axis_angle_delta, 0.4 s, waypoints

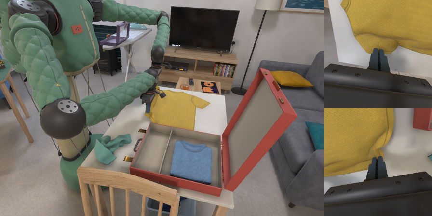R 559 -105 59, -5 0 -100, -1 -100 0, 3. L 533 155 101, -6 0 -100, -1 -100 0, 3. Base. Camera 815 -924 668, -17 81 -57, 97 23 3

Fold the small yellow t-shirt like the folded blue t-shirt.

right position: 2.5 0.1 0.8; rotation: 0.02 1.00 0.01 12.9; gripper: 0.3
left position: 5.3 0.0 1.4; rotation: -0.01 1.00 0.00 13.0; gripper: 0.4
base: 0.0 0.0 0.0
